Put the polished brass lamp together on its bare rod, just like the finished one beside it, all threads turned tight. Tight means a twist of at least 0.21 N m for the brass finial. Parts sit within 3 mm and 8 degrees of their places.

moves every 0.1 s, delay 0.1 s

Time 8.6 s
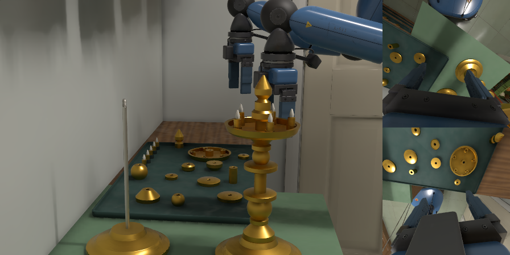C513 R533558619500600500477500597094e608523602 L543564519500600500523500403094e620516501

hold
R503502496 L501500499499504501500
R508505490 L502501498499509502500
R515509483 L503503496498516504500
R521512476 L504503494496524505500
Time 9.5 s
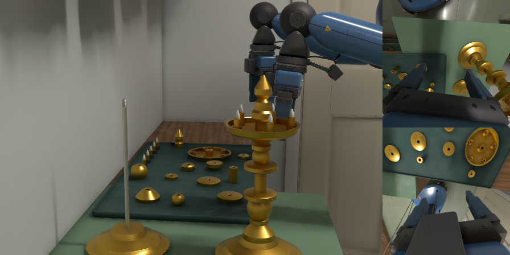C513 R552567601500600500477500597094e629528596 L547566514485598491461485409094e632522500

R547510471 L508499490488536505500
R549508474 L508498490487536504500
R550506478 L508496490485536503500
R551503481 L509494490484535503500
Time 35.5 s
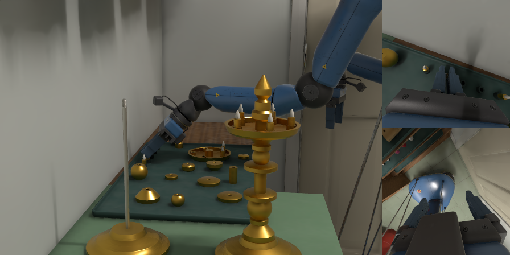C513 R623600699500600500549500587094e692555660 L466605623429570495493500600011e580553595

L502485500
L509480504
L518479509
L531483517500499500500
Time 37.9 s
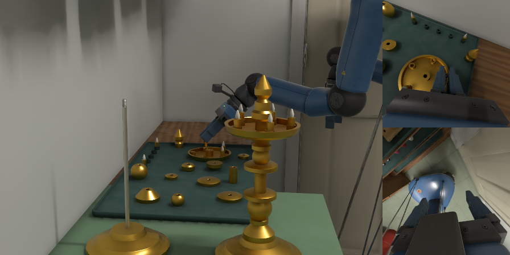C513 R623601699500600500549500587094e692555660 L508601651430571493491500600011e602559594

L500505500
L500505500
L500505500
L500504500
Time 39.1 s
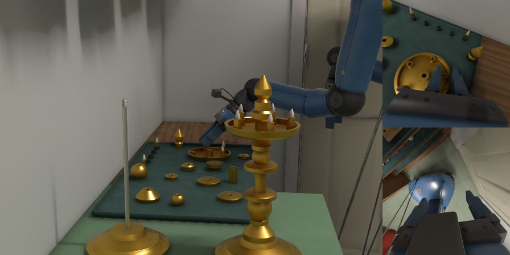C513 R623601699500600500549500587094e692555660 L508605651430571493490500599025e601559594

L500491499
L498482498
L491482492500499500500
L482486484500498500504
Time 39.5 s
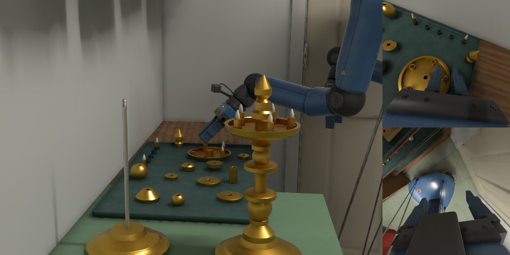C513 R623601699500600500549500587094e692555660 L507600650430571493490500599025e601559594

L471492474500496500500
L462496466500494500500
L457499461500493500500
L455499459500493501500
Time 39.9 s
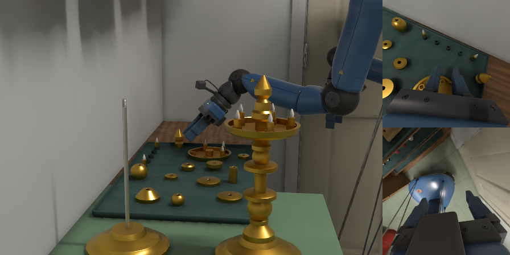C513 R623600699500600500549500587094e692555660 L491597635431571487481500598029e595558594

L455498458500492501500
L456498458499492500500
L460498463499494500500
L466499469500496500500
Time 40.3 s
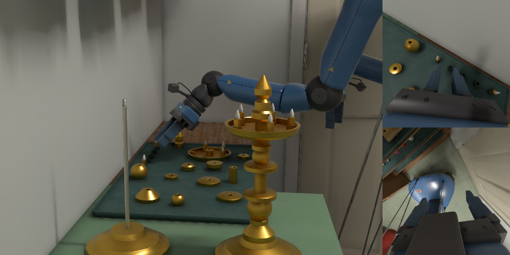C513 R623600699500600500549500587094e692555660 L472596617433571479471500596029e584555595

L475499477500497500500
L485499486500498501500
L493499494
L498499498
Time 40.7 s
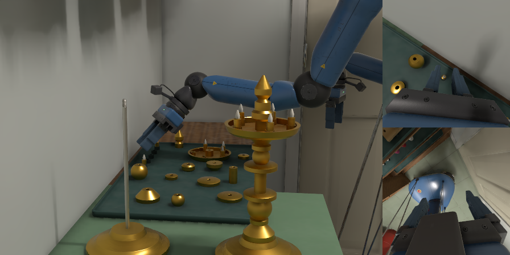C513 R623601699500600500549500587094e692555660 L464596610433571477468500595029e579553595

hold
hold
L500510500
L500519501
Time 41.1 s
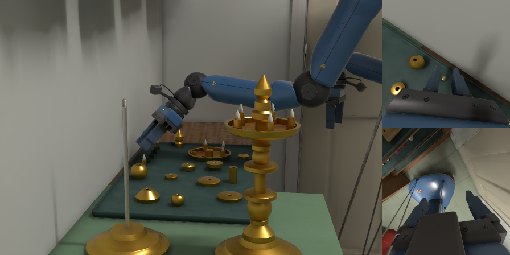C513 R623600699500600500549500587094e692555660 L464596610433570477468500595029e578553595

L501521501
L501518500
L501511500
hold
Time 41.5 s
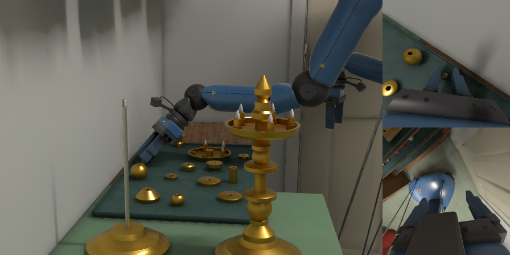C513 R623601699500600500549500587094e692555660 L464605610433570477468500595029e578552595

hold
L500500500500500499471
hold
hold
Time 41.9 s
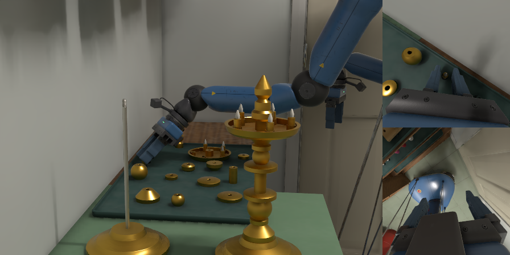C513 R623600699500600500549500587094e692555660 L464605610433571477468500595029e577552595

hold
hold
hold
hold
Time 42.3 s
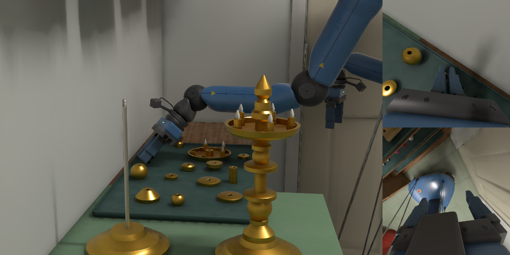C513 R623601699500600500549500587094e692555660 L464605610433571477468500595011e577552595

L500500500
hold
hold
L500493500
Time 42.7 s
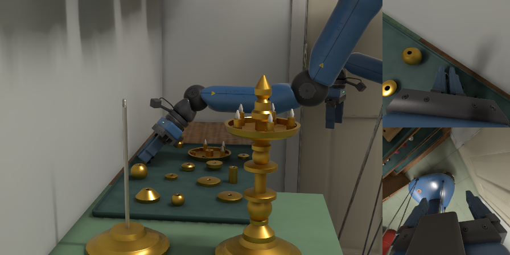C513 R623600699500600500549500587094e692555660 L464605610433571477468500595011e577552595

L501486501
L506483504
L514483509
L525489517
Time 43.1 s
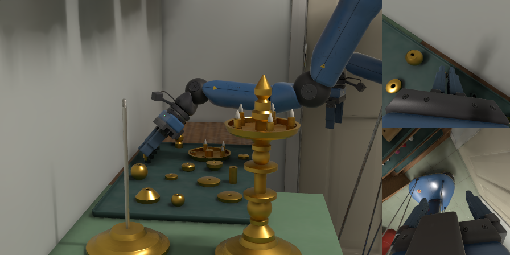C513 R623601699500600500549500587094e692555660 L467599612433571478468500595011e580553595

L535497525
L542501531500501501500
L547503534
L550503535500501500500
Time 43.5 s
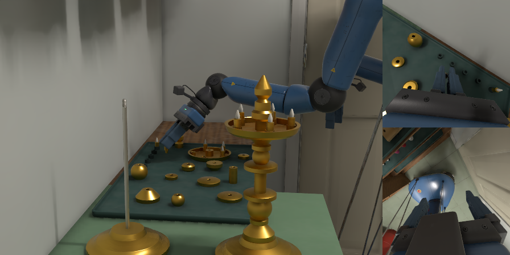C513 R623601699500600500549500587094e692555660 L482598623432570478469500595011e589556595

L549503534
L544503531
L537503527500501499500
L526502520
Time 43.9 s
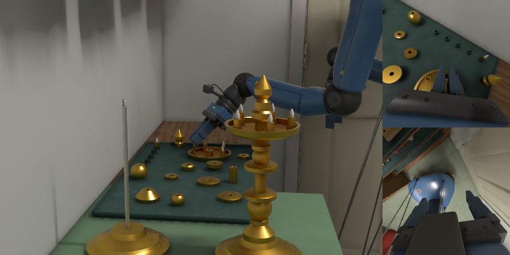C513 R623600699500600500549500587094e692555660 L503599637432570479470500595011e599558594

L517501512
L508500506500500500500
L502500502
hold
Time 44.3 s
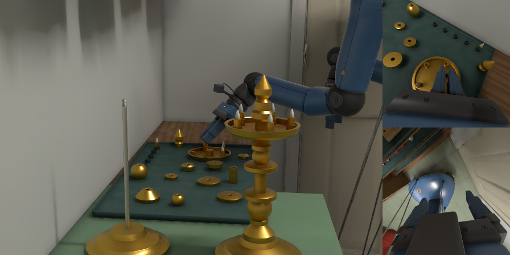C513 R623601699500600500549500587094e692555660 L509600642432571479470500595011e601559594

hold
L490500497
L480500494
L478500493
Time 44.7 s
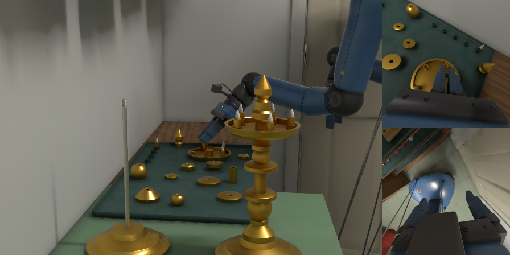C513 R623600699500600500549500587094e692555660 L506600641432571479470500595011e600558595

L481501494
L488502496
L494503498
L498504500
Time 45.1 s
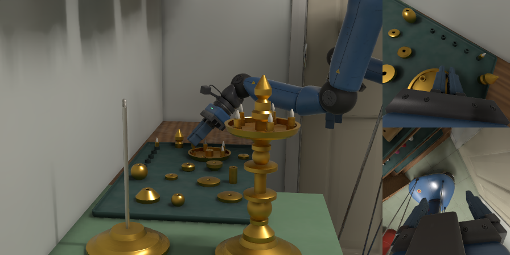C513 R623601699500600500549500587094e692555660 L499601639433571479470500595011e596558596

L500505500
L500505500
L500505500
L500504500
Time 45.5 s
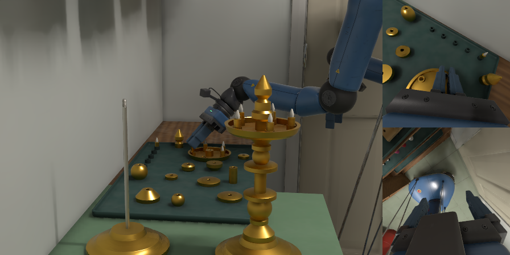C513 R623600699500600500549500587094e692555660 L499603639432571479470500595011e596558597

L500503500500500500514
L500502500
hold
hold
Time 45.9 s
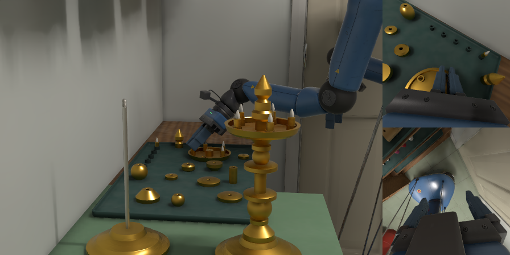C513 R623601699500600500549500587094e692555660 L499604639433571479470500595011e596558597

L500500500
hold
hold
hold
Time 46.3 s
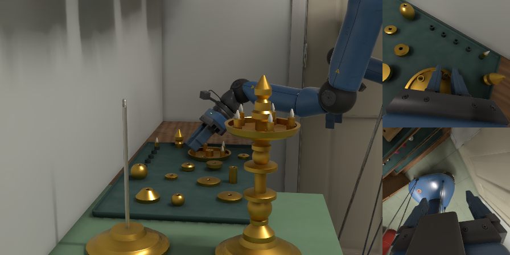C513 R623601699500600500549500587094e692555660 L499604639433571479470500595025e596558597

L500490501
L497481503500501500504
L488481509500505500500
L477486517500510500500
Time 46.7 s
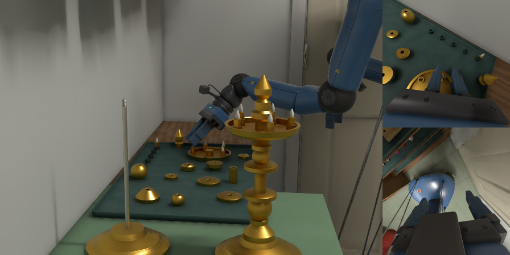C513 R623600699500600500549500587094e692555660 L498599640432571480472500596025e596557597

L465493526500517500500
L458497532500522500500
L457498532500522500500
L461498530501519500500
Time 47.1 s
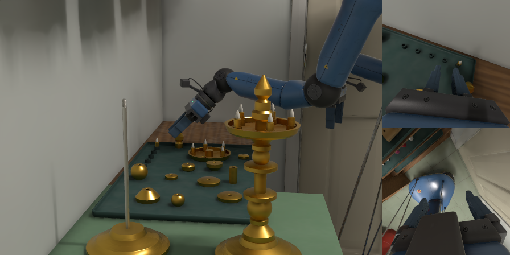C513 R623601699500600500549500587094e692555660 L479596654429571501502501600029e584553604

L471498523501514500500
L481498515500508500500
L491499507500504500500
hold
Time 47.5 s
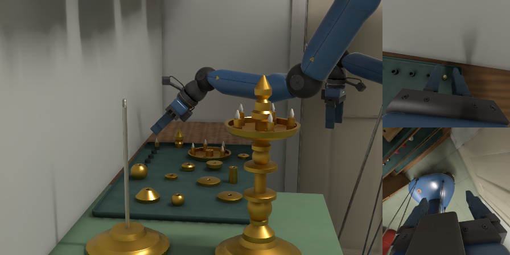C513 R623601699500600500549500587094e692555660 L470596661430571511516500599029e576549607

hold
hold
L500510500
L500520500
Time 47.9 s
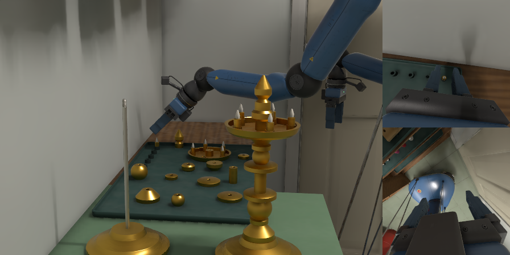C513 R623600699500600500549500587094e692555660 L470598661430571511516500599029e576548608

L500522500
L500518500
L501510500
L501503500
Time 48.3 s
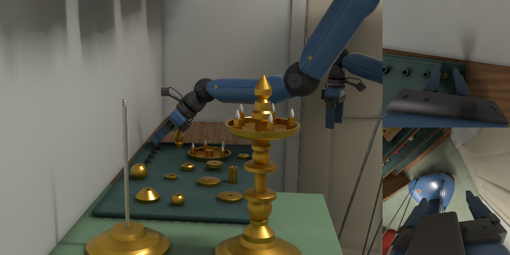C513 R623601699500600500549500587094e692555660 L470605661430571511516500599029e575548608

hold
L500500500500500500471
hold
hold
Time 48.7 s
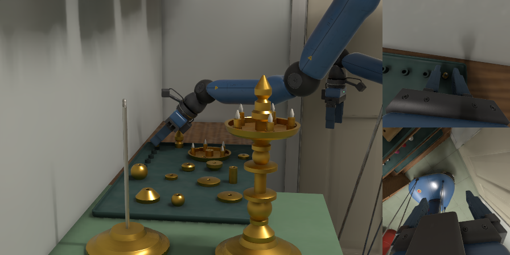C513 R623601699500600500549500587094e692555660 L470606661430571511516500599029e575548608

L500500500
hold
hold
hold
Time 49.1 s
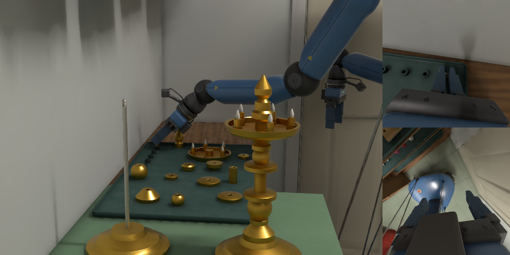C513 R623600699500600500549500587094e692555660 L470606661430571511516500599011e575548608

hold
L500492500
L501484499
L507477494
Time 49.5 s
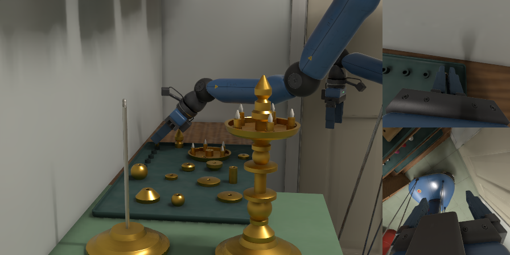C513 R623601699500600500549500587094e692555660 L470603661430571511516500599011e575548608

L516474488500501500500
L528473478
L539475469500502501500
L546484464500502501500
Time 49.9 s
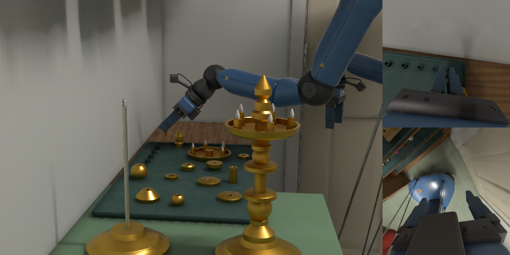C513 R623601699500600500549500587094e692555660 L482591652430571513518500598011e588555598

L549495461500502500500
L550507461500502500500
L549516462500503500500
L544520466
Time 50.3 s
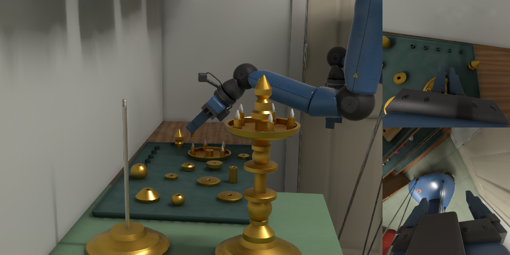C513 R623600699500600500549500587094e692555660 L501591637431570515521500598011e605560586

L537520471500501500500
L526517479
L517512487499501500500
L508506494
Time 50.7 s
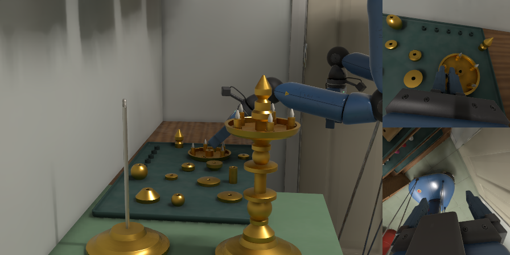C513 R624600699500600500549500587094e692555660 L515599626431570517523500597011e623559575

hold
hold
hold
L490499503
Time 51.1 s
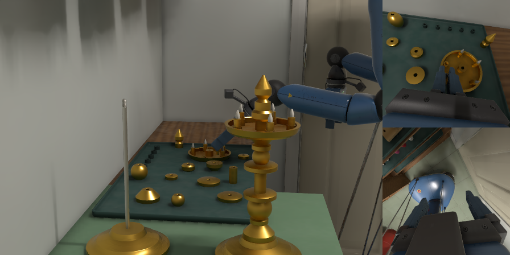C513 R623601699500600500549500587094e692555660 L517600625431571517524501597011e625559574

L480499505
L477500506
L480501505
L487502503
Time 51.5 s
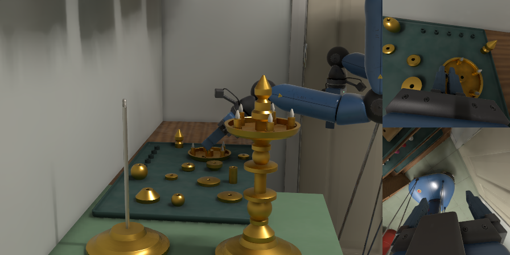C513 R623601699500600500549500587094e692555660 L508600627431571517524501597011e618560578

L495503501
L499504501
L500504500
L500505500
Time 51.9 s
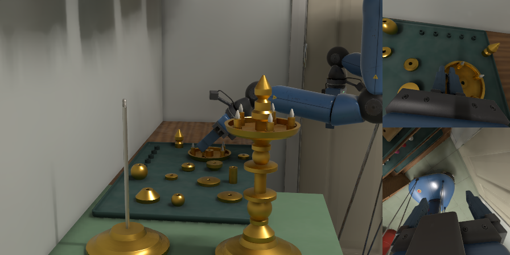C513 R624600699500600500549500587094e692555660 L506602628431570517524501597011e617560579

L500506500
L500504500
L500503500501500500514
hold
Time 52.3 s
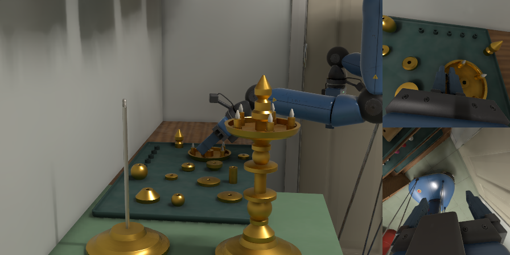C513 R623601699500600500549500587094e692555660 L506604628431571517524500597011e617560579

L500501500
hold
hold
hold
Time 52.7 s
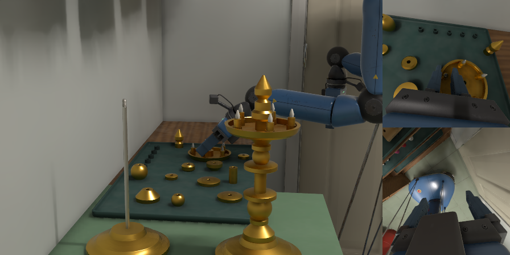C513 R623601699500600500549500587094e692555660 L506605628431570517524500597025e617560579

L500490499
L499481496500499500540
L494480486500495500540
L488484474499491500540
